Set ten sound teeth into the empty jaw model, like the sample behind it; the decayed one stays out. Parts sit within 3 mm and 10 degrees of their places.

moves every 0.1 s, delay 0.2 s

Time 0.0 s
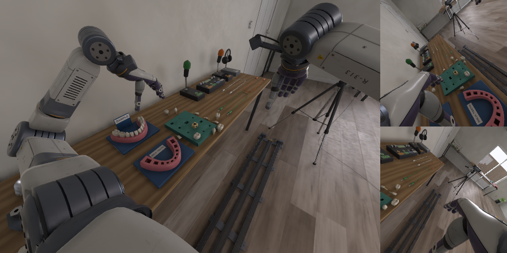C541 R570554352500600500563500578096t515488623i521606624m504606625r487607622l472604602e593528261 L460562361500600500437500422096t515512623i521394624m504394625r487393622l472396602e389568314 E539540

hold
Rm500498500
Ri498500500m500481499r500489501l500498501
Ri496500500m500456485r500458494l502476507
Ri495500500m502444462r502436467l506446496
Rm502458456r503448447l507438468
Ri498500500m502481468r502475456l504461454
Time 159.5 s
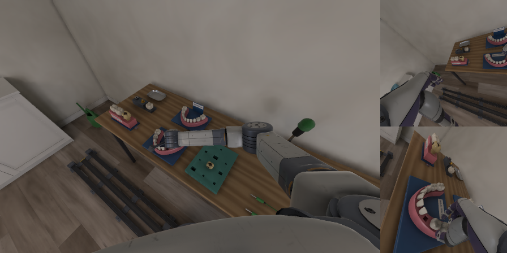C550 R473661356514599507461499592017t515524625i515569626m507543574r490540566l479539559e557593318 L370559286500600500519500402096t515512623i521394624m504394625r487393622l472396602e361564202 E489550

R565494513501523494500e531494498
R565497514500522494500e531496496
R565499514499522494500e530495495
R565500514499522495500e529494494
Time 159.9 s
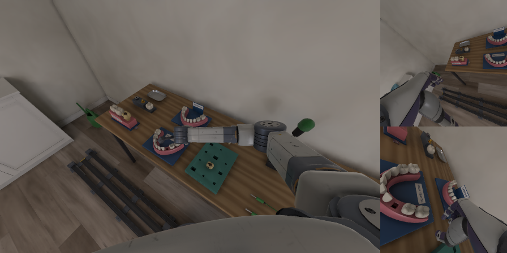C550 R495657360522598503490499599017t515524625i515569626m507543574r490540566l479539559e567591317 L370559286500600500519500402096t515512623i521394624m504394625r487393622l472396602e361564202 E489550

R566501514499521495500e527495493
R566502514499521495500e526495493
R565504514499521495500e523495493
R564505514498521495500e520494494
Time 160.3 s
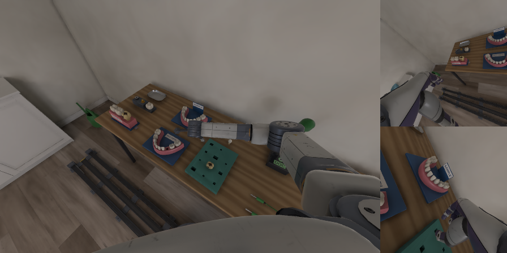C550 R521657365528596495519500598017t515524625i515569626m507543574r490540566l479539559e579589315 L370559286500600500519500402096t515512623i521394624m504394625r487393622l472396602e361564201 E489550

R561506514498520495500
R553508512498517496500
R541509509499514497500
R524506505499508498500
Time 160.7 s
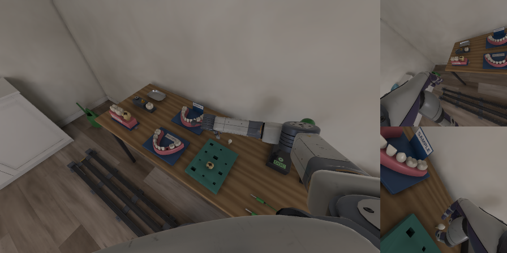C550 R545658370531594485545500589017t515524625i515569626m507543574r490540566l479539559e587587313 L370559286500600500519500402096t515512623i521394624m504394625r487393622l472396602e361564202 E489550

R510503502
hold
R500500500500500500500
hold
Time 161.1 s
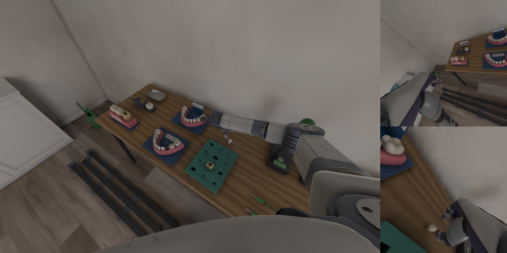C550 R557661372531593479556500583017t515524625i515569626m507543574r490540566l479539559e589588311 L370559286500600500519500402096t515512623i521394624m504394625r487393622l472396602e361564201 E489550

hold
R505509497500502500500
R509518494500503500500
R510525493500503500500
R508525495
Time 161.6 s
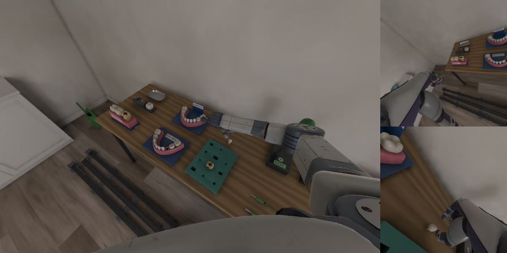C550 R558663372531593478557500582017t515524625i515569626m507543574r490540566l479539559e589588311 L370559286500600500519500402096t515512623i521394624m504394625r487393622l472396602e361564202 E489550

R505522496
R503517498e496504500
R500509499
R500503500
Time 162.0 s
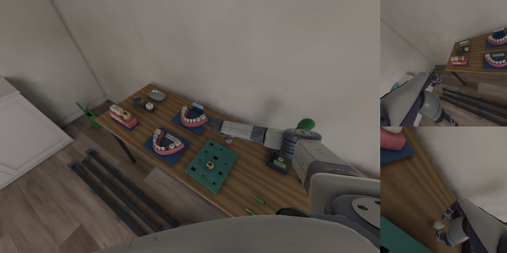C550 R561672370530593478559500581017t515524625i515569626m507543574r490540566l479539559e588592309 L370559286500600500519500402096t515512623i521394624m504394625r487393622l472396602e361564202 E489550

hold
Rt500506500i500494500
hold
Rt500506500i500493500
Rt500505500i501493500
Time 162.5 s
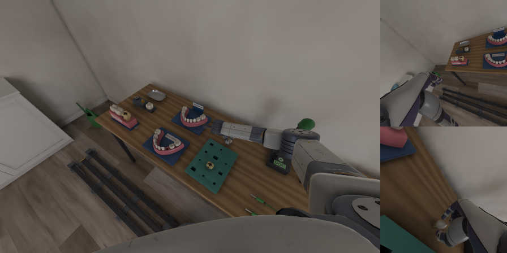C550 R561673369530593478559500581015t515525625i515568626m507543574r490540566l479539559e588592309 L370559286500600500519500402096t515512623i521394624m504394625r487393622l472396602e361564202 E489550

Rt500505500i501493500
Rt501503499i501495499
Rt501509497i501490496m500500498r500500498l500500499
Rt502515495i503485494m500500497r500500497l500500497
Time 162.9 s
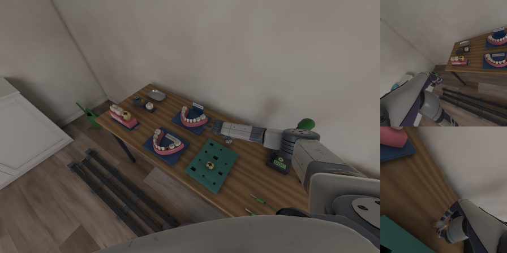C550 R561673369530593478559500581007t515531625i515562627m507543575r490540566l479539559e588592309 L370559286500600500519500402096t515512623i521394624m504394625r487393622l472396602e361564202 E489550

Rt502517494i503485494
Rt502518494i503484494m500500497r500500497
Rm500500497r500500497l501501498
Rt501514496i501486495m500500497l501501498
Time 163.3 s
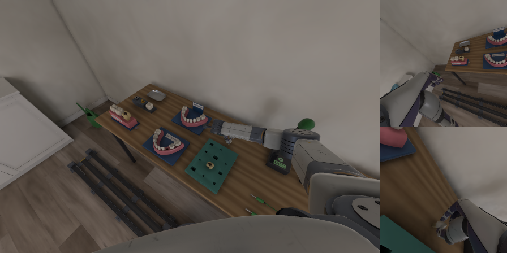C550 R561673369530593478559500581005t515531624i516560626m507543572r490540563l479540557e588592309 L370559286500600500519500402096t515512623i521394624m504394625r487393622l472396602e361564202 E489550

Rt501509498i500491498m500500497r500500497l500501498
Rt501508498i500493498m500500497l500500498
R500497500m500500497r499501497l500500498
R499491500m500500497
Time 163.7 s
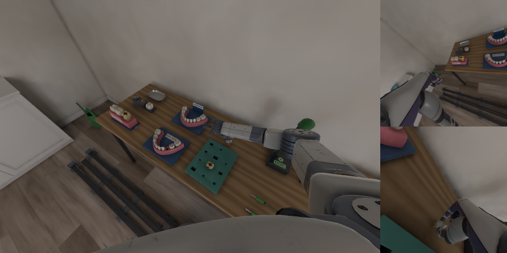C550 R561673369530593478559500581005t515532624i515560626m507543569r491540560l479541555e588592309 L370559286500600500519500402096t515512623i521394624m504394625r487393622l472396602e361564201 E489550

R492481499500497500500m500501498l500501499
R480470497500492500500
R463464493501487500500
R449465491501484499500
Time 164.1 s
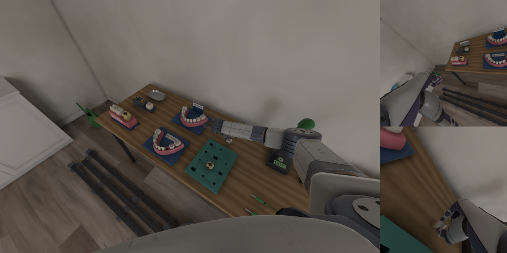C550 R560670369531593478558500581006t515531624i515561626m507544565r490541558l479541553e589591309 L370559286500600500519500402096t515512623i521394624m504394625r487393622l472396602e361564201 E489550

R438473488500483499500t502509498i502491497r500501499e479495514
R433479488500482499500t502510497i502489496m500500499l500500499e471497516
R432484488500483499500t501508498i501492498e466500515
R431488487500483500500r500501500e461504512
